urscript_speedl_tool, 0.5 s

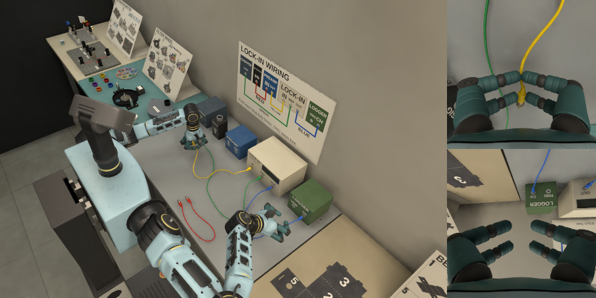R 208 999 611, 72 57 40, -48 0 88, 24, tips 19 -20 109, 19 20 109, -19 19 109, -19 -20 109. L -137 1141 1113, 1 100 1, -91 1 -42, 0, tips 19 7 109, 19 -8 109, -19 -12 109, -19 13 109. Base. Camera 1194, 0 72 70, 100 0 0

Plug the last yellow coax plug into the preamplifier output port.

speedl(in_tool([0.000, -0.001, 0.001, 0.00, 0.00, 0.00]), a=5) # right
rq_move(200) # right
set_thumb([0.000, 0.000, 0.000]) # right
set_index([0.000, 0.000, 0.000]) # right
set_middle([0.000, 0.000, 0.000]) # right
set_ring([0.000, 0.000, 0.000]) # right
speedl(in_tool([0.116, -0.118, 0.002, -0.01, 0.01, 1.36]), a=5) # left
rq_move(255) # left
set_thumb([0.000, 0.000, 0.000]) # left
set_index([0.000, 0.000, 0.000]) # left
set_middle([0.000, 0.000, 0.000]) # left
set_ring([0.000, 0.000, 0.000]) # left
set_base([0.000, 0.000, 0.000])
